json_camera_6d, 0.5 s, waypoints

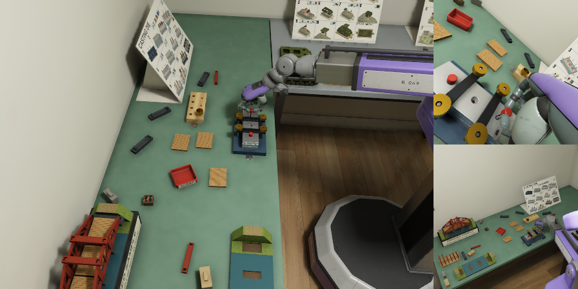R 129 -121 1317, 1 69 73, -100 0 1, 0, tips 18 35 104, 19 59 104, 7 33 76, -8 29 69, -17 31 61. Base. Camera 975, 2 -66 -75
{"arm": {"position": [0.129, -0.121, 1.317], "rotation": [-0.010, 0.725, -0.688, -1.000, -0.002, 0.012], "gripper": 0.000, "thumb": [0.018, 0.035, 0.104], "index": [0.019, 0.059, 0.104], "middle": [0.007, 0.033, 0.076], "ring": [-0.008, 0.029, 0.069], "little": [-0.017, 0.031, 0.061]}, "base": [0.000, 0.000, 0.000]}

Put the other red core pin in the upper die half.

{"arm": {"position": [0.129, -0.117, 1.322], "rotation": [-0.010, 0.725, -0.688, -1.000, -0.002, 0.012], "gripper": 0.000, "thumb": [0.018, 0.037, 0.102], "index": [0.020, 0.056, 0.102], "middle": [0.007, 0.033, 0.076], "ring": [-0.008, 0.029, 0.068], "little": [-0.016, 0.031, 0.062]}, "base": [0.000, 0.000, 0.000]}
